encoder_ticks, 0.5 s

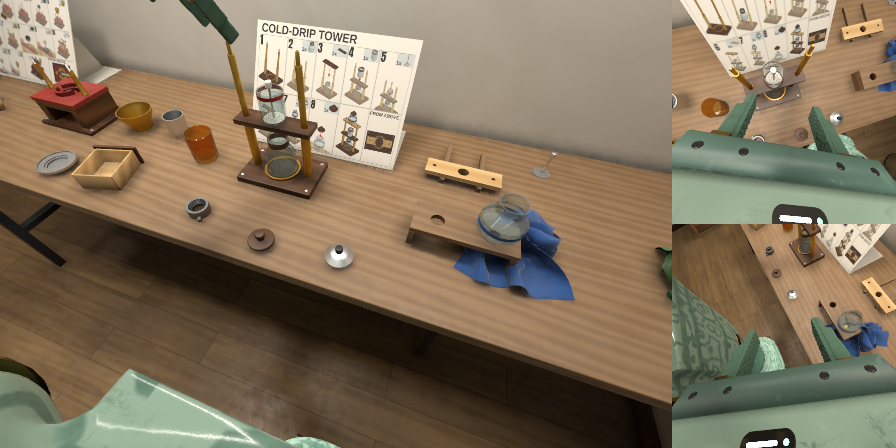R joints 88 67 -33 126 -86 99 -36, 360 -186 1230, 19 71 -68, 96 -26 -1, 69. L joints 97 61 -54 89 -131 112 -39, 575 375 1170, 48 -21 -85, -47 -88 -5, 69. Torso joints 299. Base. Camera 153 26 1329, 59 22 -78, 35 -94 0
3054,2806,1671,3481,1069,3173,1644,69,3147,2741,1430,3062,562,3328,1603,69,299,0,0,2048

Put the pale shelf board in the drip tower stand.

3052,2807,1671,3480,1070,3173,1641,69,3149,2737,1428,3058,560,3329,1602,69,299,6,-2,2033
